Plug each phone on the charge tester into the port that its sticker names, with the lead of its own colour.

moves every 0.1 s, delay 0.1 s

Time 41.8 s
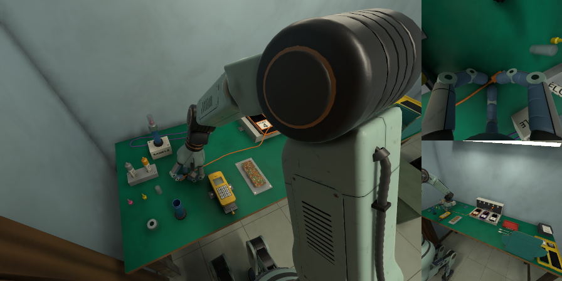C548 R476640329472594481411482543014t500485632i513507633m487508632e527522287

R500501500i495498500m504497500
Rt500504500i496498500m504497500
Rt500505500i496498501m505497500
Rt500505500i496498501m500500499
Rt500502500m500500499
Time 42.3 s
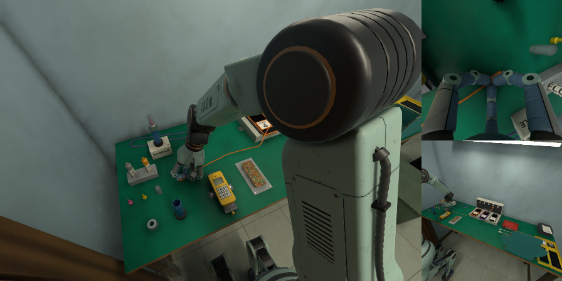C548 R476639329472594481411482543003t500490633i508504632m491505634e527522287

Rt500499499i496498501
Rt500502498i500500501m503498498
Rt500505497i498499498m506497496
Ri498499498
hold
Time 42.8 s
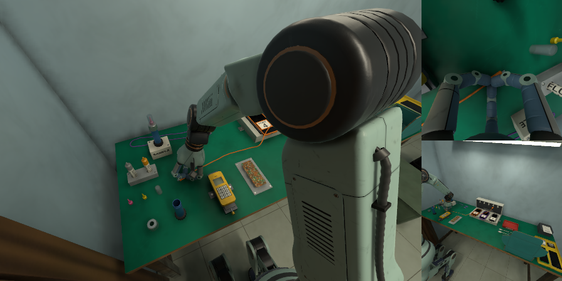C548 R476640329472594481411482543001t500492633i506504631m491506633e527522287

hold
hold
R499502500
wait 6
R500498500
R500495500
R501492501i498498499m505497497
R501490501t500503498i499499499m504497497
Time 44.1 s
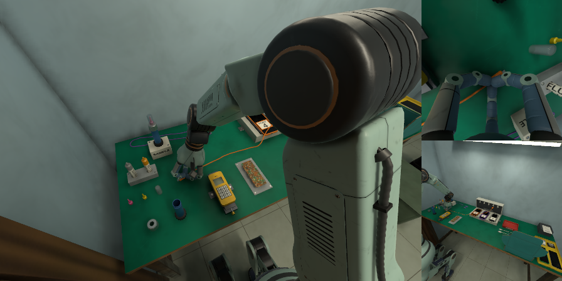C548 R476638329472594481411482543001t500492633i506504631m491506633e527521286

R502487502
R502485502
R503483502
R503483502
R502490501
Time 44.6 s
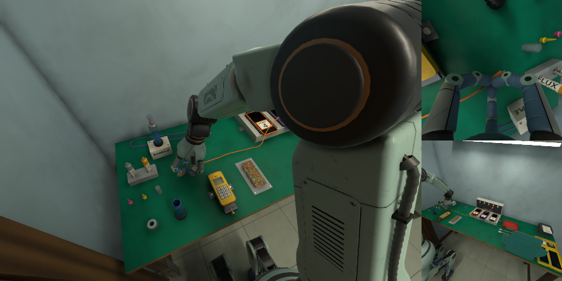C548 R477630330472594481411482543001t500492633i506504631m491506633e530519282

R500497501
hold
hold
hold
R500490500
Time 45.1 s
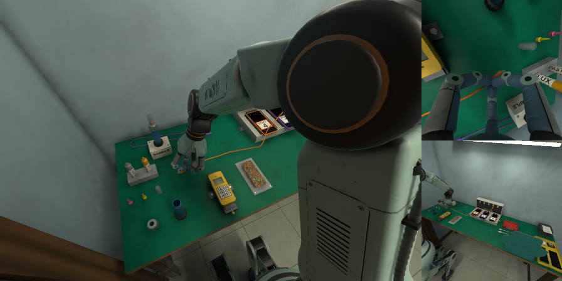C548 R478629330472594481411482543001t500492633i506504631m492506633e530519282

R501480500500502500500t500505496i496497497m507495495
R507470501500506499500t500508494i492495494m511493492
R517467503501511497500t500510493i490493492m513492490
R533472507502517496500
R547482510502521496500
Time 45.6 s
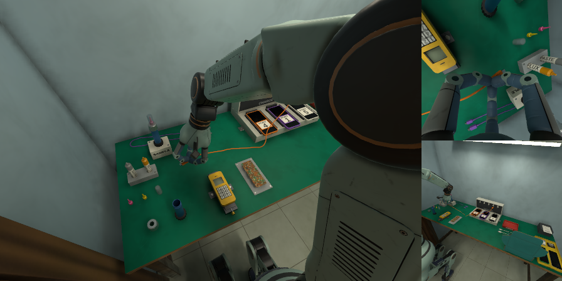C548 R486615332473595487419484557000t500492633i505504631m492505633e537514272

R553491512502525497500t500511492i489493491m513491488
R557497512502529497500t500512491i487492490m515490487
R557500512502530497500t500513490i486491488m517490485
R556501512503531498500t500514489i485491487m517489484
R554501511504532500500
